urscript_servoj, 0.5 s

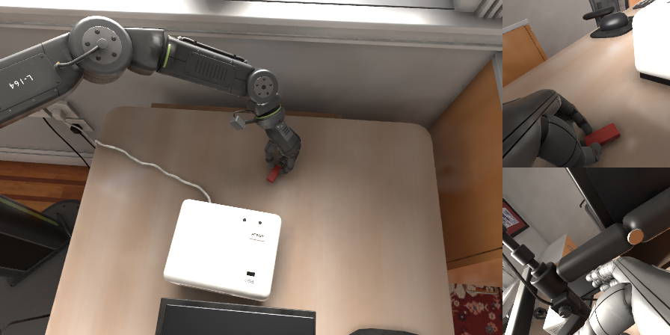R joints 59 48 -26 126 104 -62 80, 394 -52 415, -39 87 -29, 92 37 -14, 81, tips 13 -10 103, 18 89 104, 3 90 105, -11 90 102, -24 88 86. L joints -46 84 9 49 163 -46 -56, 333 691 14, 12 -34 -93, -95 -32 0, 5, tips 14 -27 102, 14 -54 104, 5 -37 59, -8 -34 53, -18 -33 48. Torso joints 592. Camera 545 460 781, -30 22 -93, 64 76 -3
servoj([1.0372, 0.8464, -0.4625, 2.1924, 1.8114, -1.0789, 1.4046]) # right
rq_move(0) # right
set_thumb([0.013, -0.010, 0.103]) # right
set_index([0.018, 0.089, 0.104]) # right
set_middle([0.003, 0.090, 0.105]) # right
set_ring([-0.011, 0.090, 0.102]) # right
set_little([-0.024, 0.088, 0.086]) # right
servoj([-0.8020, 1.4613, 0.1641, 0.8607, 2.8513, -0.8085, -0.9806]) # left
rq_move(239) # left
set_thumb([0.014, -0.027, 0.102]) # left
set_index([0.014, -0.054, 0.104]) # left
set_middle([0.005, -0.037, 0.059]) # left
set_ring([-0.008, -0.034, 0.053]) # left
set_little([-0.018, -0.033, 0.048]) # left
set_torso([0.592])

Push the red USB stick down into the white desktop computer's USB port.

servoj([-1.1823, 1.3115, 0.7882, 1.2114, 2.1156, -0.6039, -0.5950]) # left
rq_move(195) # left
set_thumb([0.013, -0.017, 0.105]) # left
set_index([0.013, -0.061, 0.106]) # left
set_middle([0.005, -0.037, 0.062]) # left
set_ring([-0.008, -0.034, 0.055]) # left
set_little([-0.018, -0.033, 0.050]) # left
